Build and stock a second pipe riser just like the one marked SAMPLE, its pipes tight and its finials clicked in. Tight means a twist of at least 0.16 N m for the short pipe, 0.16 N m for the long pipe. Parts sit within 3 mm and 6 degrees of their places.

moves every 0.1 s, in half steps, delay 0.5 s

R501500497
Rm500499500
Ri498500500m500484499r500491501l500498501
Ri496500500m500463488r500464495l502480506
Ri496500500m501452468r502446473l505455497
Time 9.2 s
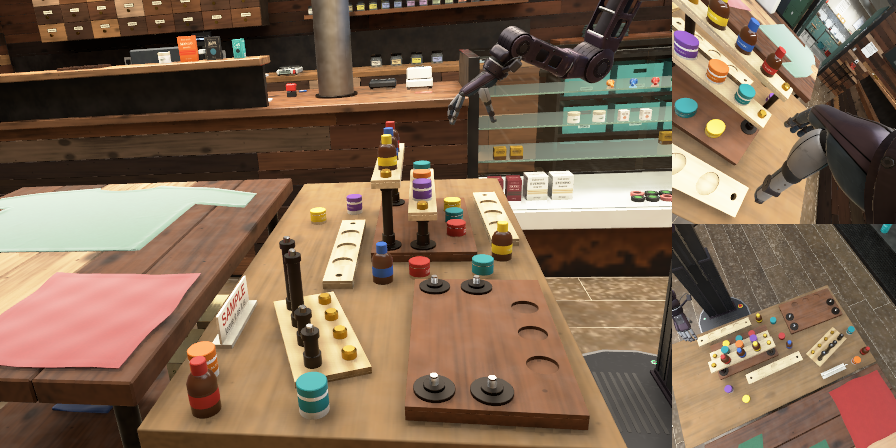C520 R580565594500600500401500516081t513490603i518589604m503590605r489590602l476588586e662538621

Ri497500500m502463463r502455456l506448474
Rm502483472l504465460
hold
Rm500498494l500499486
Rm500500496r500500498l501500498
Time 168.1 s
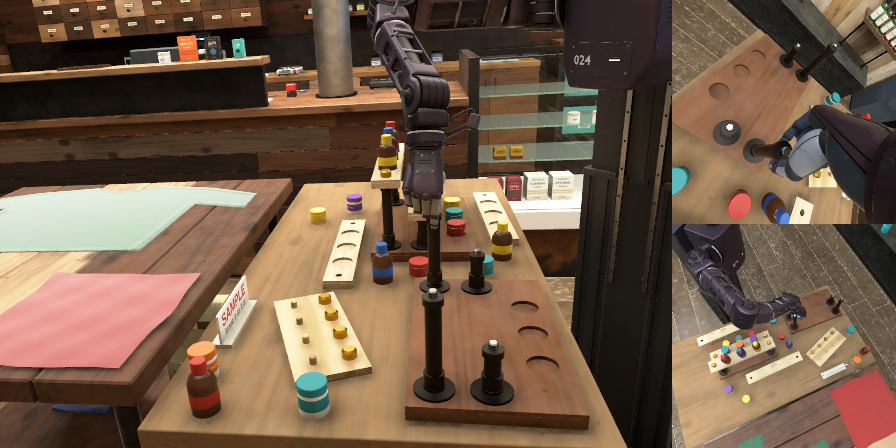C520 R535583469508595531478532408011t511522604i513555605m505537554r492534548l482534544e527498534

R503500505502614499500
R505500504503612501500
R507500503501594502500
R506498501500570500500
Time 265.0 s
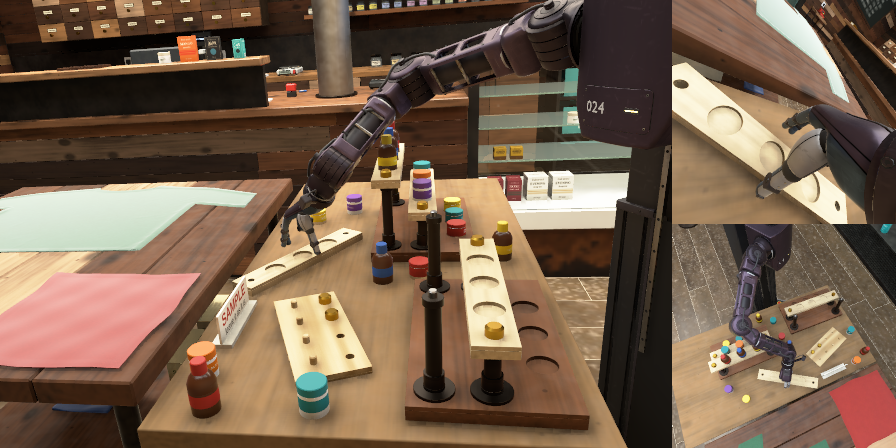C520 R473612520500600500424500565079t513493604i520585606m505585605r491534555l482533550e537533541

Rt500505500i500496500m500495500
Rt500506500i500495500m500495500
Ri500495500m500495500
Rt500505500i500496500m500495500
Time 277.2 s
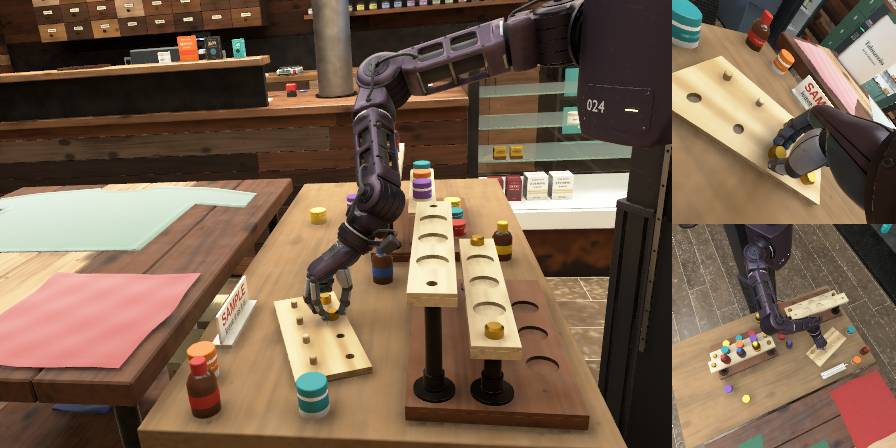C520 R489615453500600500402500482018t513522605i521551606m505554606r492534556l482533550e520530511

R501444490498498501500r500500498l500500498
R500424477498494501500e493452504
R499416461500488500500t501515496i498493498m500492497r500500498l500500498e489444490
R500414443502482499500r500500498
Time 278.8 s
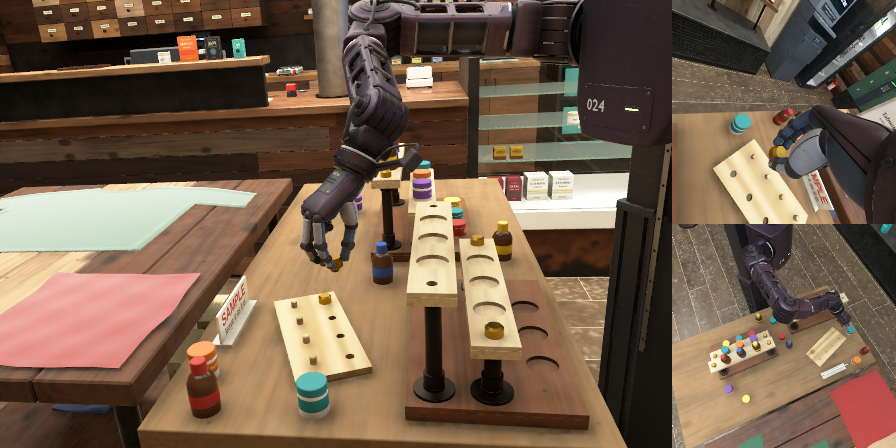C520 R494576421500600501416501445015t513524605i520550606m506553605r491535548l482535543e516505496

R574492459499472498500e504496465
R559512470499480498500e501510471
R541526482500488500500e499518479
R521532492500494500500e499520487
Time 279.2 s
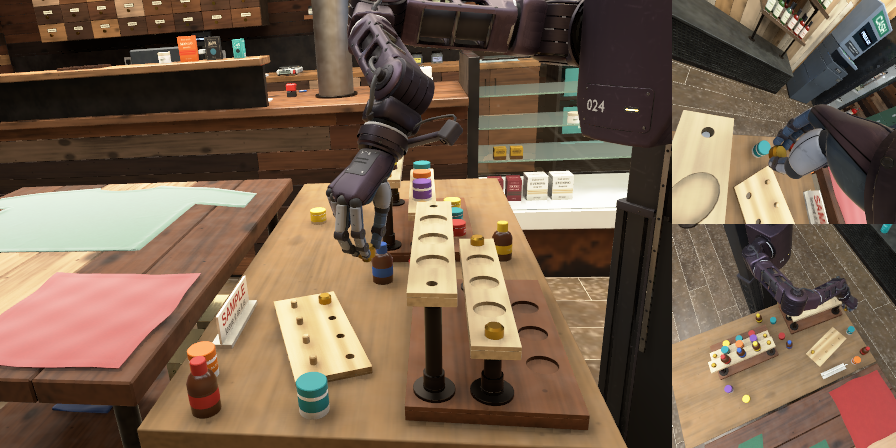C520 R506567407500600501432501426015t513524605i520550606m506553605r491536547l482535543e516500487

R508528497
R504514500
hold
hold
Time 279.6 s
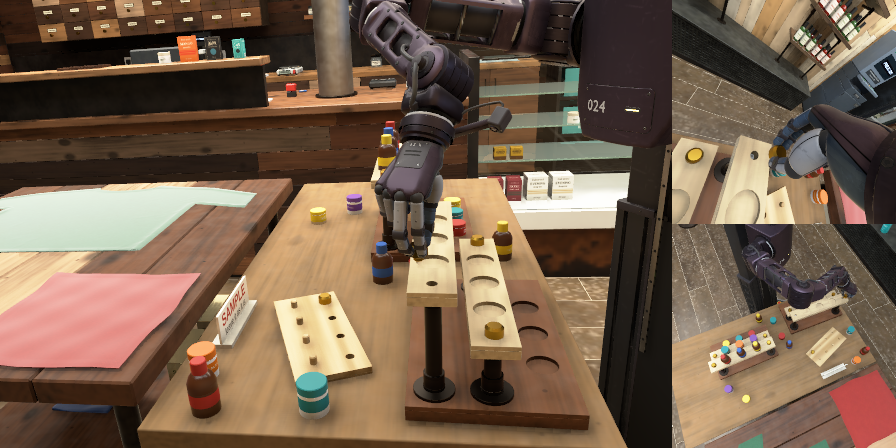C520 R519565399500600501447501415015t513524605i520550606m506553605r491536547l482535543e517498480

R502500499
hold
R502502499498500501500
R502504499
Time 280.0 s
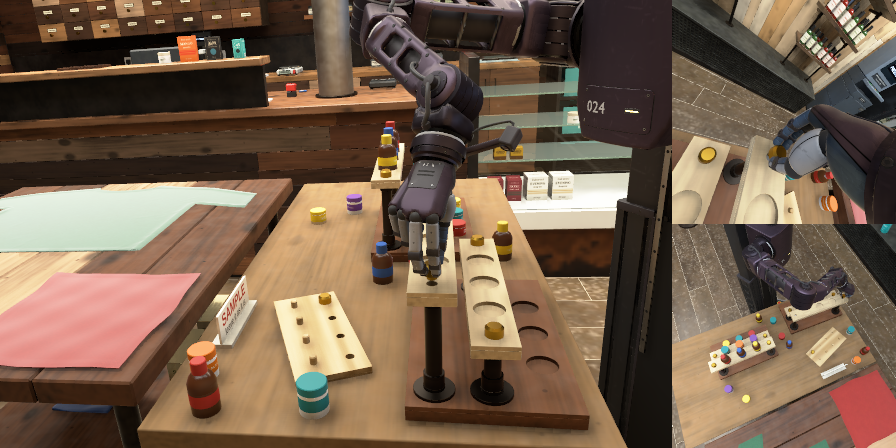C520 R523570397500600501450501413015t513524605i520550606m506553605r491536547l482535543e517501478

R502506499
R502508499
R503508498
R503508498
R502508499
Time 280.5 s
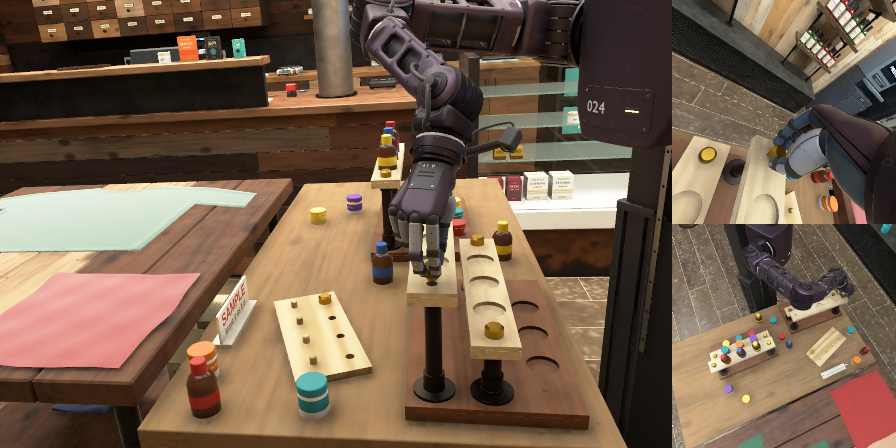C520 R523571397500600501450501413015t513524605i520550606m506553605r491536547l482535543e517502478

R502508499
R502508499
R502510499t502518494i498491496m499491496
Rt502519494
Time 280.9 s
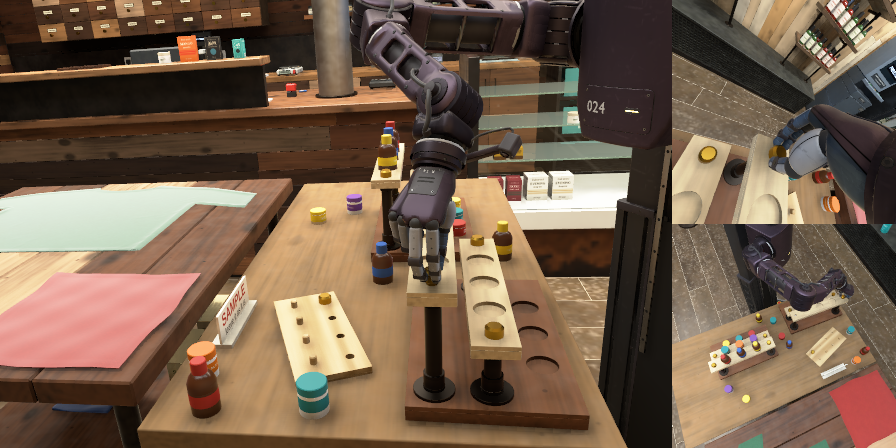C520 R523572397500600500450500413015t513524605i520550606m506553605r491536547l482535543e517503478

R502500499m499491497
hold
hold
R502500499
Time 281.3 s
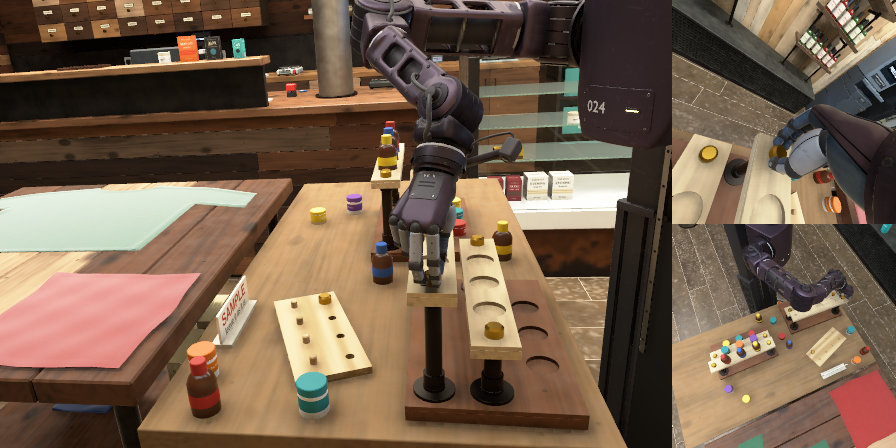C520 R523574397500600500450500413015t513524605i520550606m506553605r491536547l482535543e517504478

hold
hold
Rt501510498i499496499m500496499
R502502499t500501500i500500501m500499500
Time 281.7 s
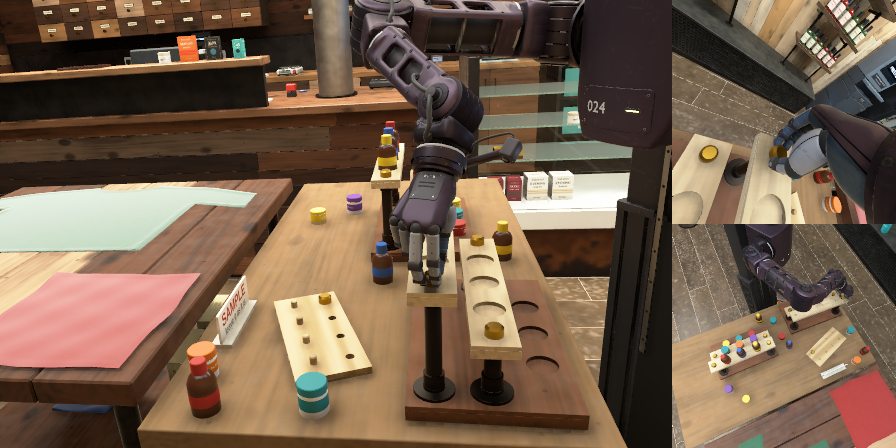C520 R523574397500600500450500413015t512524604i520550605m505553605r491536547l482535543e517504478

Rt500498500i500502500m500502500
R502496499t500496500i500504500m500504500
R500478500t500490499i500513499m500511499r500500501l500500501
R499458506t500487499i500518499m500514499r500497503l500500503
R492452521500502500500t500491500i500513500m500511500r500498505l500498504
R482456539500506500500t500496500m500505500r500499503l500499502
R467472565500510500500r500500502l501498503e500480568
R458492585500512500500r500500502l501499503e501490589
R452510598500514500500e504502598
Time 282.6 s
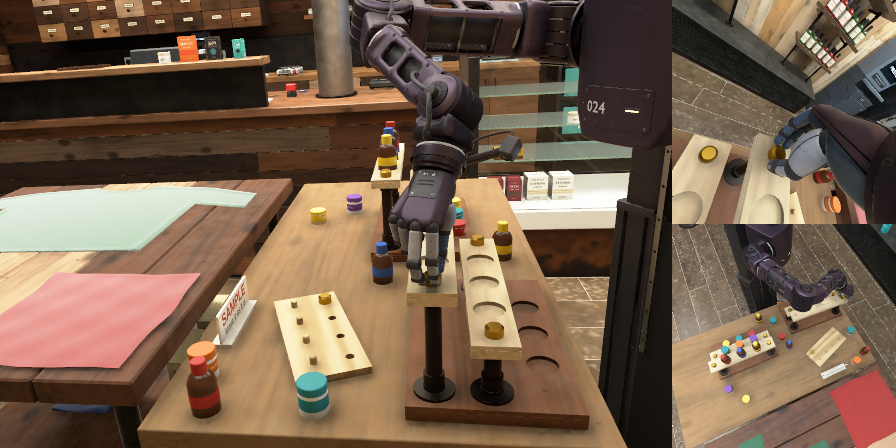C520 R523572397500600500450500413025t512519605i520555605m505557605r491536547l482535543e517503478

R452522598500514500500t500501500r500500502e508514596
R453528595500514500500m501500500r500500502l500500501e513520593
R453532595502514499500e518524586
R453536595502514499500e522526581
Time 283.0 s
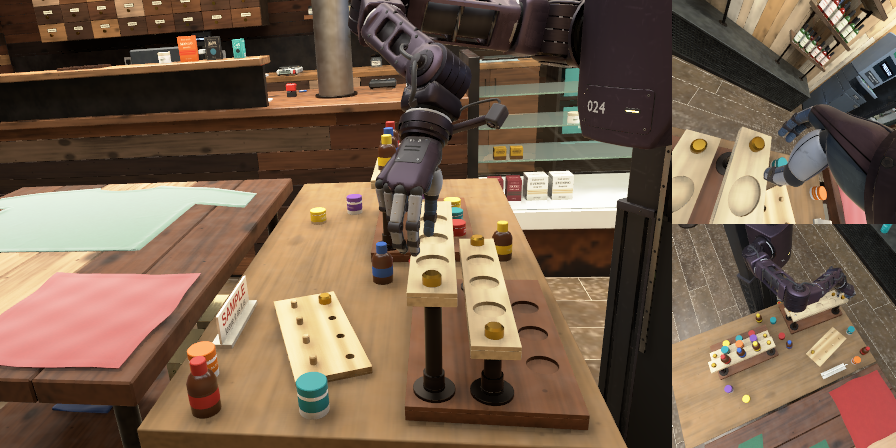C520 R520564403500600500448500415045t512510604i520568605m505568605r491534551l481534546e517498488

R453540595500514500500r500500501e526524576
R456546588501512502500
R457552586501512502500
R459560582500512500500
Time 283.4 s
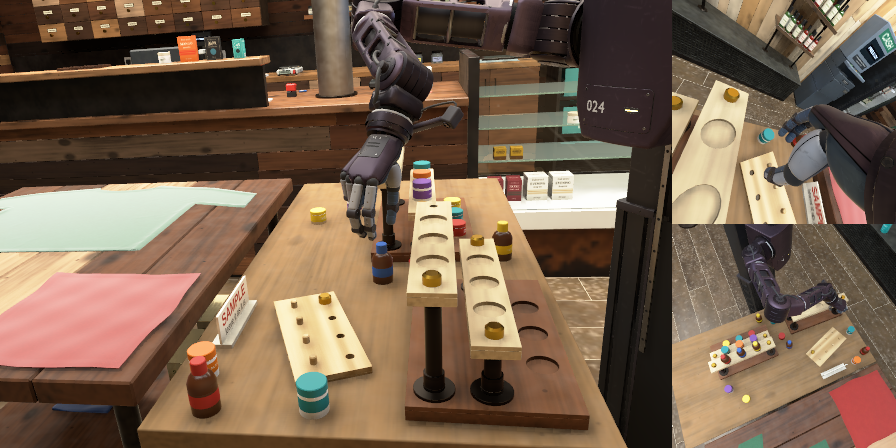C520 R508567425500600499439499421044t512511604i520568605m505568605r492533554l482533549e518500508

R461570578500512500500
R467580568501510502500
R473584555501508502500
R483584537500506500500
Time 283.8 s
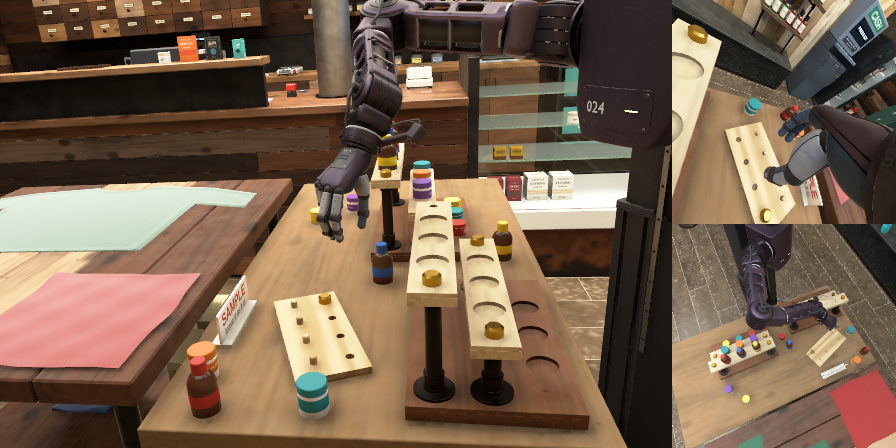C520 R498576445500600499432500427044t512511604i520568605m506568605r492533555l482533550e523505524

R490578522500504500500
R496564509
R499548503
R500524500
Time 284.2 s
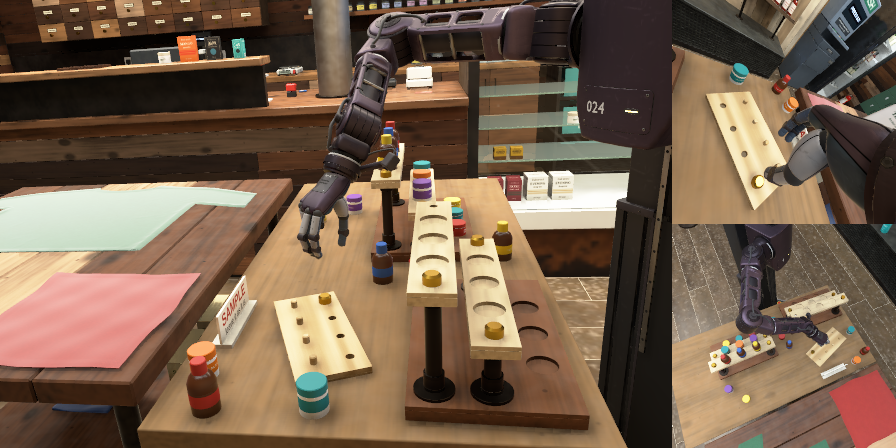C520 R489590461500600499426500433044t512511604i520568605m506568605r492533555l482533550e527513532

R502506499
hold
hold
R502510499501502502500t500505500i500495500m500495500
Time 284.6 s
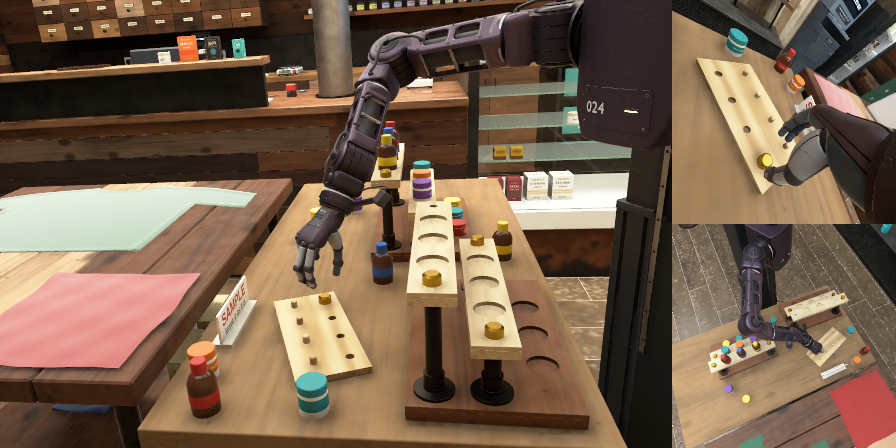C520 R486607467501600499424500435044t512511604i520568605m506568605r492533555l482533550e527523531

R503522501
R503524501i500495500
R502518499t500504500i500495500m500496500
R501510497t500504500i500495500m500496500
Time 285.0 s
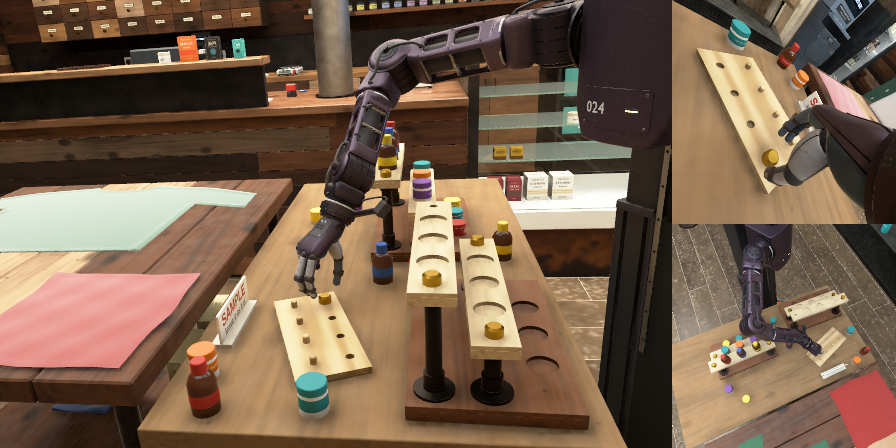C520 R486610467500600499424500435044t512511604i520568605m506568605r492533555l482533550e527525530

R502504499i500495500m500496500
Rt500504500i500494500m500496500
Rt500504500i500494500m500496500
Rt500504500i500494500m500496500
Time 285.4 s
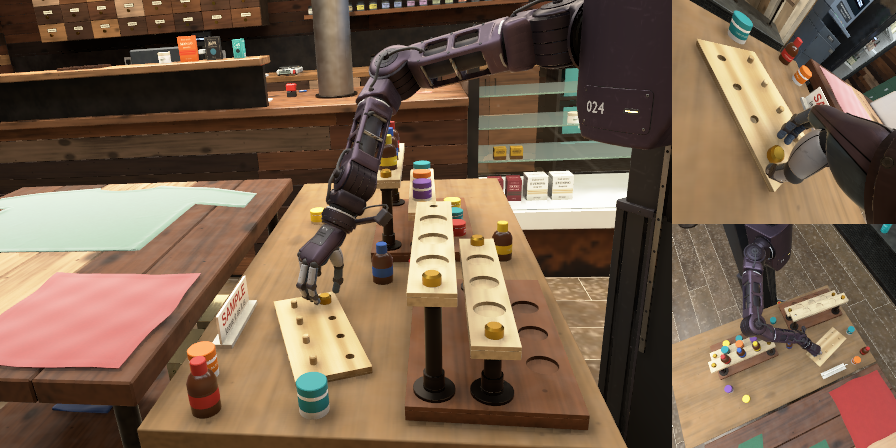C520 R486614467500600500424500436035t512515604i520563605m506563605r492533555l482533550e527528530

Rt500504500i500494500m500496500
R502498499t500504500i500494500m500496500
Rt500499500i500499499m500496500
Rt500504499i500497499m500499500
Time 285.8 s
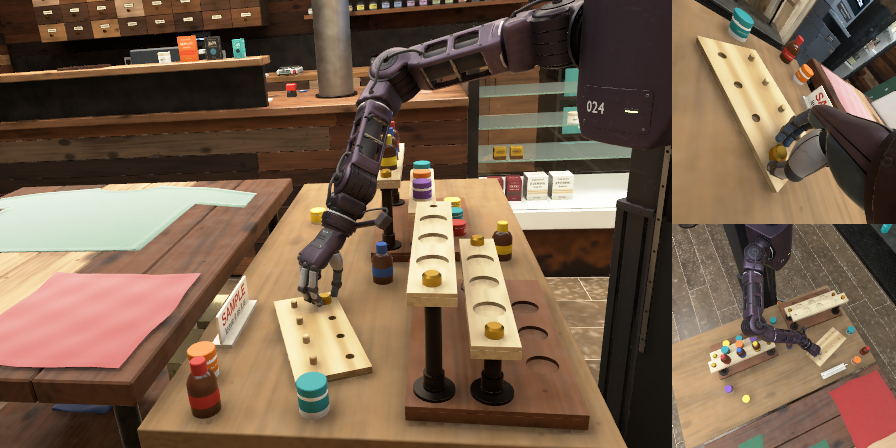C520 R486615467500600500424500436025t512520604i520556606m506558605r492533555l482533550e527529529

Rt501512497i499495498m499497498r500501498l500500499
Rt502518495i499492498m499495498r500500497l501500498
R502488499t502513497i499494498m499495498
R502466496t501512497i499493498m500493498r500500498l501501498
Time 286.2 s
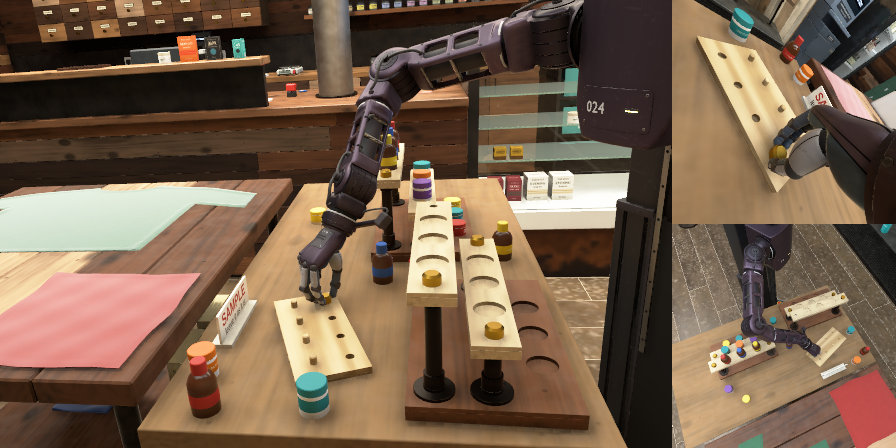C520 R486615467500600500424500436018t512522605i520551606m506554605r492533555l482533550e527529529

R501440490r500500498l501500498
R500418481t501513496m500493497r500500498
R501404476m500493497r500500498l500500498
R500396469t501514496i498493498m500492497r500500498l500500498e496442500
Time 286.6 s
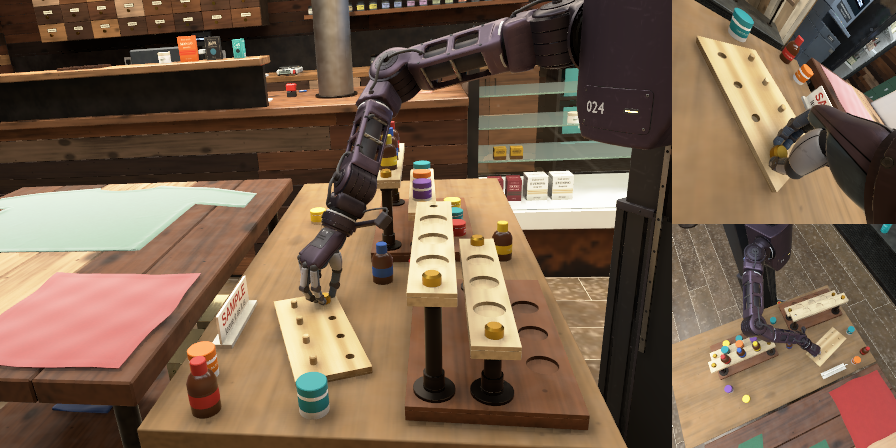C520 R486615467500600500424500436015t513525604i520550605m505554605r492534553l482533549e527529529

R501394467t502516495i498492497r500500498
R501396467t502517494m500491496r500501498l500500498
R502400468500498500500e500450496
R501410471i498492497l500501499e498450489
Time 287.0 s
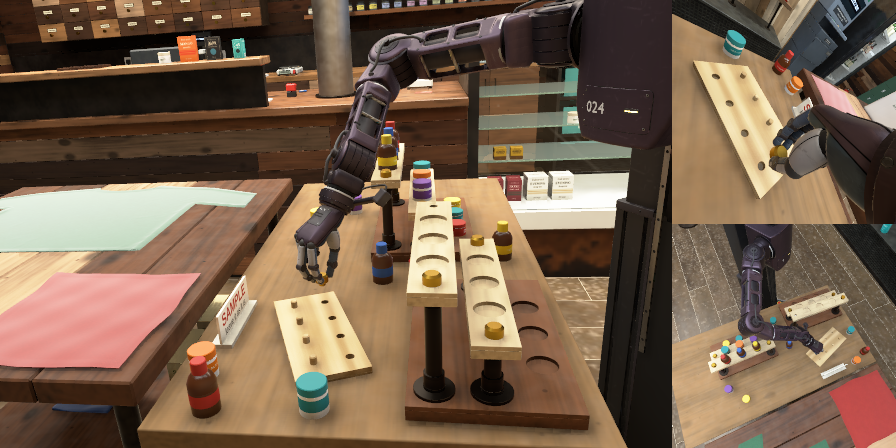C520 R486604466499600500423499436015t513524604i521549605m505554605r492534551l483533547e527522531

R500426477r500501499e499462491
R500446481
R502466487
R501484494
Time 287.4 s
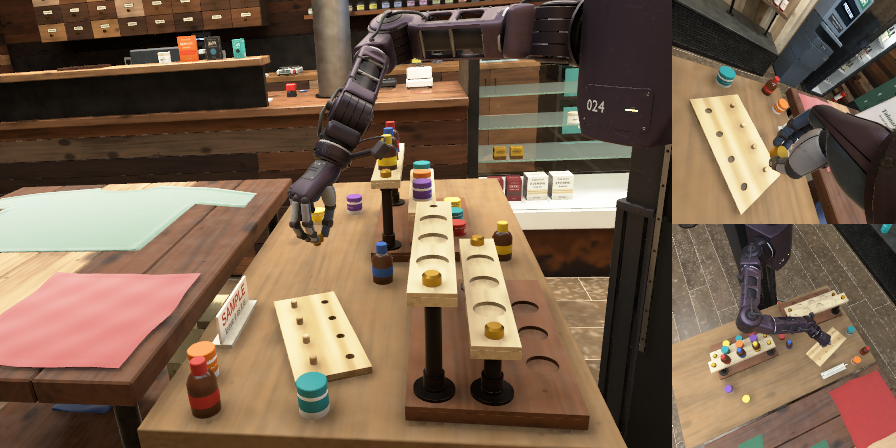C520 R486580459499600500423499436014t513525604i520549605m505554605r492534549l482533544e527511532

Rr499501499l500501499
hold
hold
B497500500
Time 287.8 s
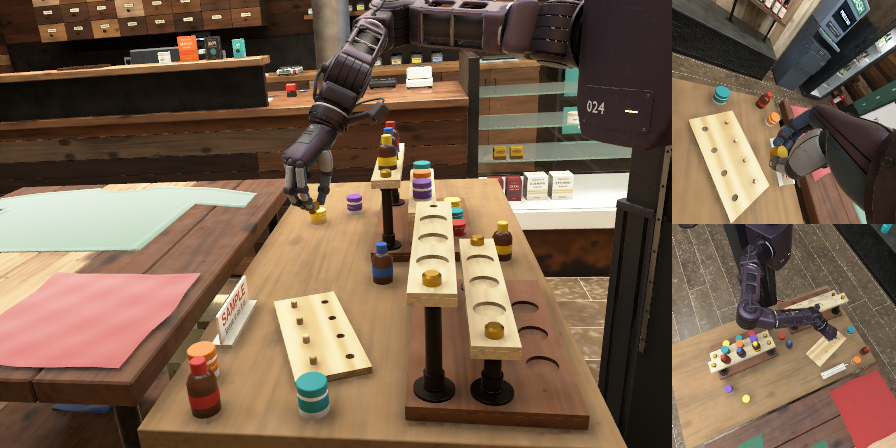C520 R486566454499600500424499435014t513525604i520549605m505554605r492535548l482534543e527503530

B487502500
B473504499
B460505499
B450507499
B444508499
